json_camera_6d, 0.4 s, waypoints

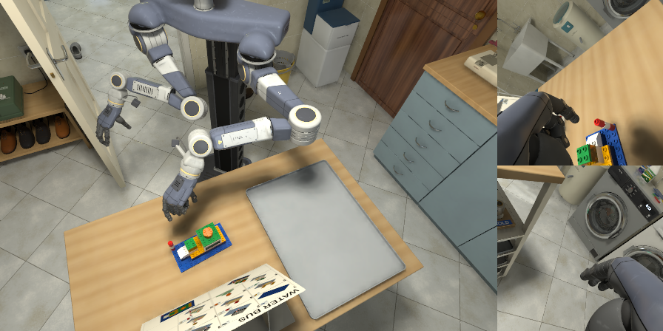R -554 -129 1204, -4 58 82, -60 64 -48, 96, tips 15 -12 123, 21 106 124, 4 106 125, -13 107 122, -28 104 102. L -210 136 898, 8 70 71, 71 -54 45, 54, tips 15 0 125, 15 -94 125, 6 -43 74, -10 -40 66, -21 -39 60. Base. Camera 1845, 4 -57 -82
{"right": {"position": [-0.554, -0.129, 1.204], "rotation": [0.798, 0.510, -0.321, -0.601, 0.639, -0.480], "gripper": 0.096, "thumb": [0.015, -0.012, 0.123], "index": [0.021, 0.106, 0.124], "middle": [0.004, 0.106, 0.125], "ring": [-0.013, 0.107, 0.122], "little": [-0.028, 0.104, 0.102]}, "left": {"position": [-0.210, 0.136, 0.898], "rotation": [-0.699, -0.469, 0.540, 0.711, -0.542, 0.448], "gripper": 0.054, "thumb": [0.015, 0.000, 0.125], "index": [0.015, -0.094, 0.125], "middle": [0.006, -0.043, 0.074], "ring": [-0.010, -0.040, 0.066], "little": [-0.021, -0.039, 0.060]}, "base": [0.000, 0.000, 0.000]}

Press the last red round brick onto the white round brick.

{"done": true}
